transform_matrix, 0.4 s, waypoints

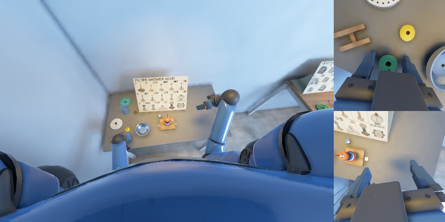R 458 -299 275, 41 15 -90, 34 -94 0, 94. L 381 280 19, 34 12 -93, 33 -94 0, 65. Base. Camera 95 -8 905, 48 -6 -88, -12 -99 0
right matrix: 0.845 0.342 0.412 0.458 0.308 -0.940 0.149 -0.299 0.438 0.001 -0.899 0.275; gripper: 0.094
left matrix: 0.883 0.328 0.337 0.381 0.307 -0.945 0.116 0.280 0.356 0.001 -0.934 0.019; gripper: 0.065
base: 0.000 0.000 0.000

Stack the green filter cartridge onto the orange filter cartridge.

right matrix: 0.844 0.342 0.412 0.457 0.308 -0.940 0.149 -0.299 0.438 0.001 -0.899 0.274
left matrix: 0.882 0.328 0.339 0.381 0.306 -0.945 0.116 0.280 0.358 0.001 -0.934 0.019; gripper: 0.031
